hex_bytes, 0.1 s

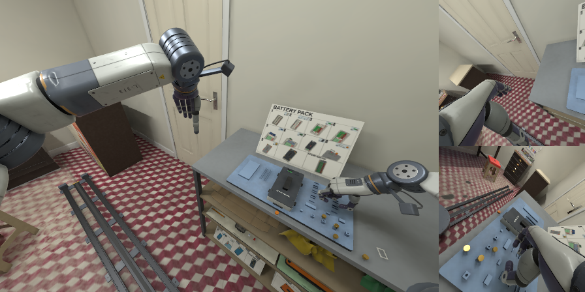R 416 491 313, 0 100 1, -87 -1 49, 19, tips 17 23 107, 17 70 108, 6 44 74, -10 40 66, -21 39 60. L -83 220 446, 0 100 0, 23 0 -97, 96, tips 15 12 123, 21 -106 124, 4 -106 125, -13 -107 122, -28 -104 102. Base. Camera 561, 0 58 81, 100 0 0

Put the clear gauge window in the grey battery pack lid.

86A6E77FE8018077E2D5B8007DA80D7F383380D80D80081980C80080D800800800800800800800800800000800800800800800800800800800800800800800800800800800800
